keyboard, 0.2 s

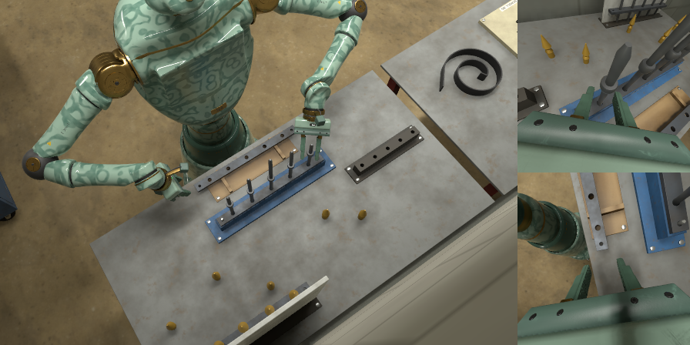R -302 1305 482, 29 94 19, 55 0 -84, 47. L 110 1285 575, -8 64 -76, -99 1 11, 34. Base. Camera 1394, -4 93 37, 100 4 0

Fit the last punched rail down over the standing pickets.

L> d1 r1 w24 i1 e2 l1
